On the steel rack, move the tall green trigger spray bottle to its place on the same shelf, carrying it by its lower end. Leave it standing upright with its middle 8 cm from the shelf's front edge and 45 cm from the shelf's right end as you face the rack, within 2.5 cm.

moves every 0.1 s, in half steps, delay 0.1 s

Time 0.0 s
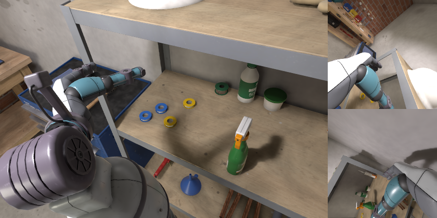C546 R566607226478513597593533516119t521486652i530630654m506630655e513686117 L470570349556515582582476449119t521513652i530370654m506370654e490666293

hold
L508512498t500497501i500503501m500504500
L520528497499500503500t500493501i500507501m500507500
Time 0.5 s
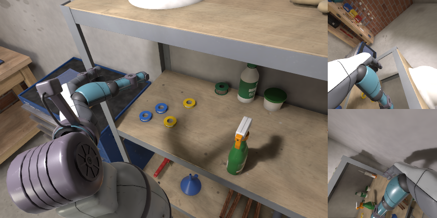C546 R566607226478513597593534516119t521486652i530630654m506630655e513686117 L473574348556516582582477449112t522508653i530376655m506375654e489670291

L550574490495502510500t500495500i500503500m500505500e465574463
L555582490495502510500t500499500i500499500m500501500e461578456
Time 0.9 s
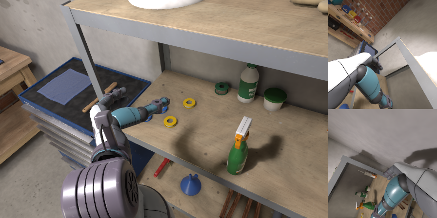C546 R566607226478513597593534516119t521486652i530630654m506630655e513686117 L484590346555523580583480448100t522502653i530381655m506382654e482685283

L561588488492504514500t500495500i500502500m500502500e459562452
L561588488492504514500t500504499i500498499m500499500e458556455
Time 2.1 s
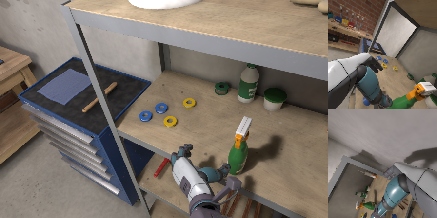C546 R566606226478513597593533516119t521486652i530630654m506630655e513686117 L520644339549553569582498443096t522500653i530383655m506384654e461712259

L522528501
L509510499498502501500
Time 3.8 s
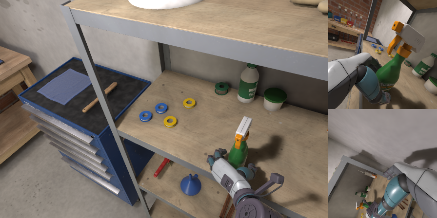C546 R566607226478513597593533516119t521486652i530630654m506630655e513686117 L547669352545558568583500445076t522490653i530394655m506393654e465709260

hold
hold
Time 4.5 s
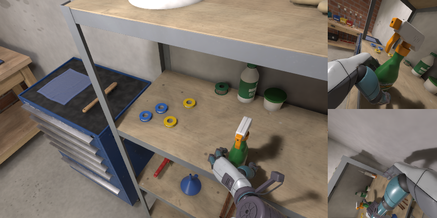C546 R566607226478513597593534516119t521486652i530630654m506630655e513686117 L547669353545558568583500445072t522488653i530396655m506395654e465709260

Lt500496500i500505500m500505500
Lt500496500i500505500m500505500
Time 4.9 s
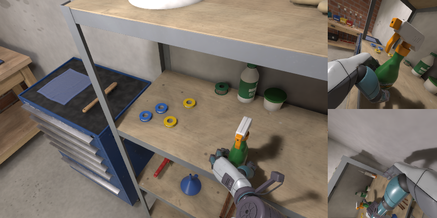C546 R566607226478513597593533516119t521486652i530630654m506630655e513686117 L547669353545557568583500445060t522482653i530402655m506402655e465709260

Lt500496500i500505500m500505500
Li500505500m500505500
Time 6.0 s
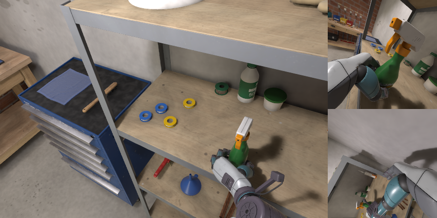C546 R566607226478513597593534516119t521486652i530630654m506630655e513686117 L547669353545558568583500444044t521475653i530410654m506409654e465709260

L487464510
L482468513
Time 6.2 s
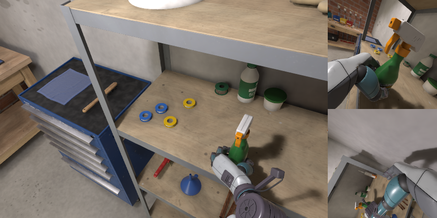C546 R566607226478513597593533516119t521486652i530630654m506630655e513686117 L547665354545558568583500444044t521475653i530410654m506409655e466708261

L486480508
hold
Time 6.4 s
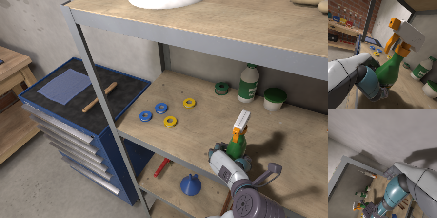C546 R566607226478513597593533516119t521486652i530630654m506630655e513686117 L545663356545558568583500445044t521475653i530410654m506409655e466707262

hold
hold
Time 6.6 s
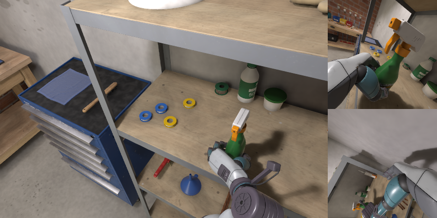C546 R566607226478513597593533516119t521486652i530630654m506630655e513686117 L545662356545558568583500444044t521475653i530410654m506409655e467707263

L484498512
L468498529497500499500
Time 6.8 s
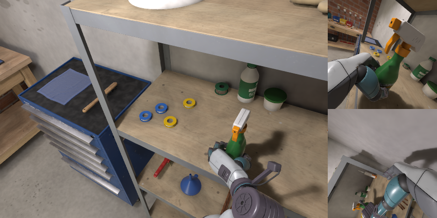C546 R566607226478513597593534516119t521486652i530630654m506630655e513686117 L545662356545558568583500444044t521475653i530410654m506409655e467707263

L456500543e481508526
L454502544497500499500e477508528
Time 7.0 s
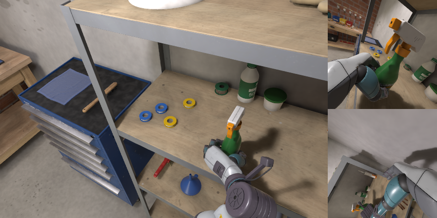C546 R566607226478513597593533517119t521486652i530630654m506630655e513686117 L541663360546558567583499444044t521475653i530411654m506409655e465707264

L466516533
L482526516
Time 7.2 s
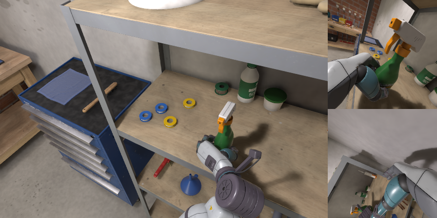C546 R566607227478513597593533516119t521486652i530630654m506630655e513686117 L536664365546559567583499444044t521475653i530410654m506409655e463709267

L493530504
L497522499
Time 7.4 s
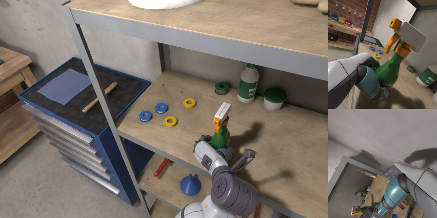C546 R566607227478513597593534516119t521486652i530630654m506630655e513686117 L535667366546559567583499444044t521475653i530410654m506409655e460710267

L499508498
hold
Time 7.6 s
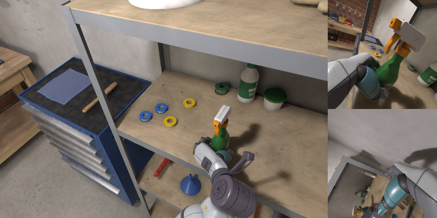C546 R566607226478513597593533517119t521486652i530630654m506630655e513686117 L535669366546559567583499444044t521475653i530410654m506409655e459711267

Lt506461488i499526493
hold
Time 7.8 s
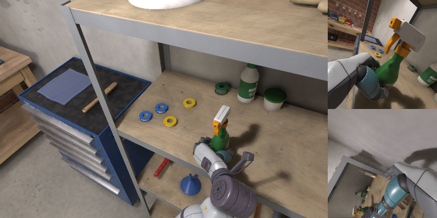C546 R566607226478513597593533517119t521486652i530630654m506630655e513686117 L535669366546559567583499444044t521475653i530410654m506409655e459711267

L500504500t504470492i499520495m500512496
L500502500t501490498i500507499m500504499
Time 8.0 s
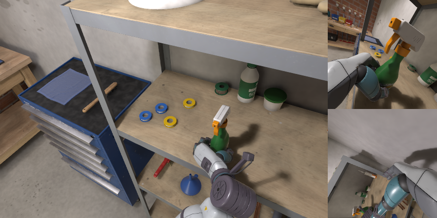C546 R566607226478513597593533516119t521486652i530630654m506630655e513686117 L535669366546559567583499444044t522475653i530410654m506410655e459711267

Lt499500500i501500500m500499500
L501500502t499500500i501499500
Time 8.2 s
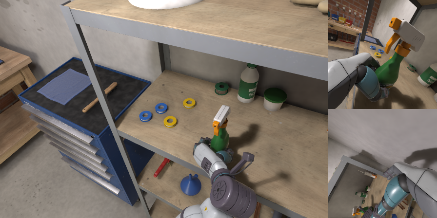C546 R566607226478513597593534516119t521486652i530630654m506630655e513686117 L535669366545559567583499444046t522476653i530410655m506410655e459711267

L501498502t499500500m500498500
L500498500i500499500
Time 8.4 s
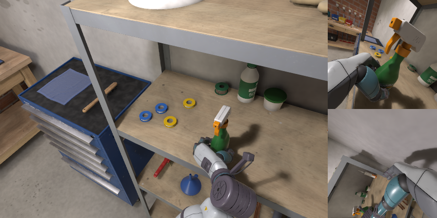C546 R566607226478513597593534516119t521486652i530630654m506630655e513686117 L535669366545559567583499444049t521478653i531409655m506408655e459711267

L499498498t500501500i500497500m500497500
Lt500506500i499493500m500494500
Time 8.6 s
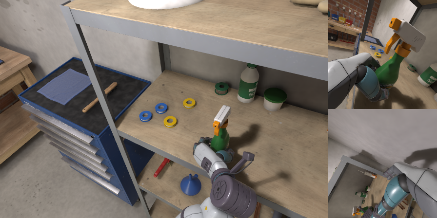C546 R566607226478513597593534516119t521486652i530630654m506630655e513686117 L535669366545559567583499444050t521478653i531408655m506407655e459711267

L497496495t500509500i499490500m500492500
L487492482t500510500i499489500m500490500
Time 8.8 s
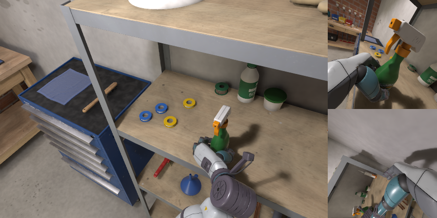C546 R566607226478513597593534516119t521486652i530630654m506630655e513686117 L535669366545559567583499444057t521481653i530404655m506403655e459711267

L477490467t501509500i500490500m500490500
L464488449t501509500i500490500m500489500e482516478
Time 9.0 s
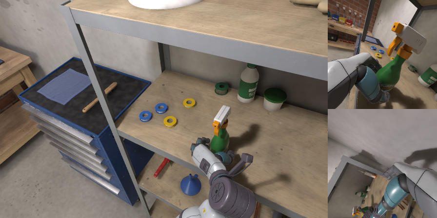C546 R566607226478513597593534516119t521486652i530630654m506630655e513686117 L533668363546559567583499444070t521487653i530397655m506397655e459712266

L457484437t500508500i500492500m500492500e478520471
L452486433500498500500t500505500i500496500e476520465
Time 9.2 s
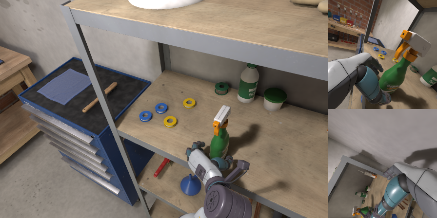C546 R566607226478513597593534517119t521486652i530630654m506630655e513686117 L529667357546559567583499444082t522493653i530390655m505390655e457714263

L452492433e475520464
L457496442e476518468
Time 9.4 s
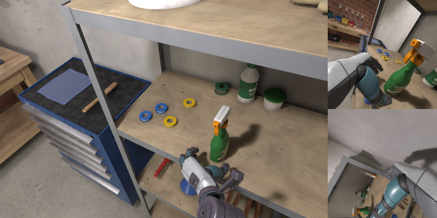C546 R566607226478513597593533517119t521486652i530630654m506630655e513686117 L523665350546558567583498445088t521496653i530388655m505388655e454716259

L466498455e480516475
L482500474e489508486
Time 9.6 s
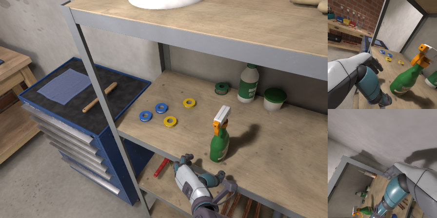C546 R566607226478513597593534517119t521486652i530630654m506630655e513686117 L519665344545558567583498445088t521496653i530388655m505388655e451718256

hold
hold
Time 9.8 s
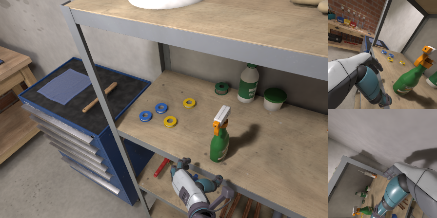C546 R566607226478513597593533517119t521486652i530630654m506630655e513686117 L517665342545559567583498445088t521496653i530388655m505388655e449719254

hold
hold
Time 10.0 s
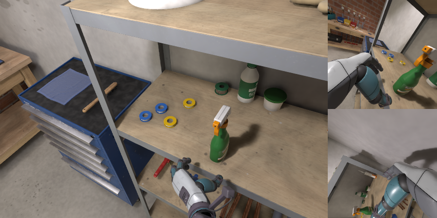C546 R566607226478513597593533516119t521486652i530630654m506630655e513686117 L517665342545559567584499445088t521496653i530388655m505388655e449719254

hold
hold
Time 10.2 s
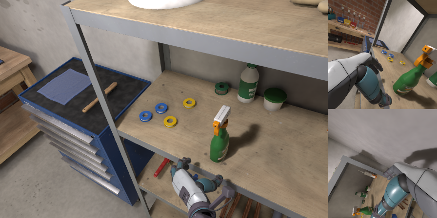C546 R566607226478513597593534516119t521486652i530630654m506630655e513686117 L517665342545559567584499445088t521496653i530388655m505388655e449719254

hold
hold
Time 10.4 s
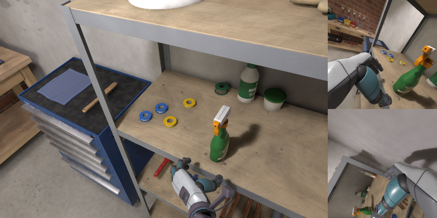C546 R566607226478513597593533516119t521486652i530630654m506630655e513686117 L517665342545559567584499445088t521496653i530388655m505388655e449719254

hold
hold
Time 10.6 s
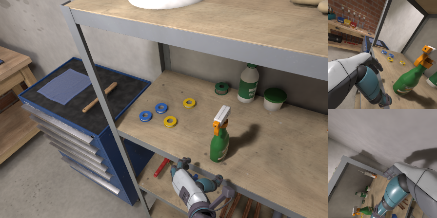C546 R566607226478513597593534516119t521486652i530630654m506630655e513686117 L517665342545559567584499445088t521496653i530388655m505388655e449719254

hold
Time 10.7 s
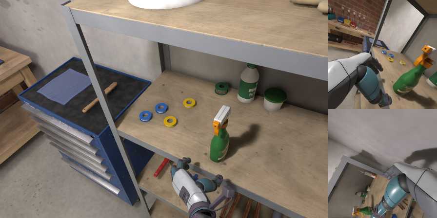C546 R566607226478513597593533516119t521486652i530630654m506630655e513686117 L517665342545559567584499445088t521496653i530388655m505388655e449719254

hold
hold
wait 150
done
